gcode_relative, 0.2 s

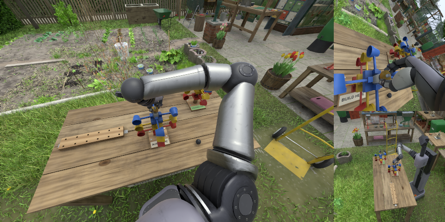R 425 -179 264, -1 2 -100, 44 -90 -2, 21, tips 14 23 104, 20 56 105, 5 57 105, -8 36 47. Base. Head -33 50. Camera 116 -44 645, 54 -35 -77, -54 -84 0

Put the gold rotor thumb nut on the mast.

G91 G1 X0.1 Y-0.7 Z-0.1 A-0.2 B-0.2 C-22.6 S5.8
M100 (thumb) -1.7 -5.3 2.1
M100 (index) 0.5 1.9 0.9
M100 (middle) 0.4 3.2 0.5
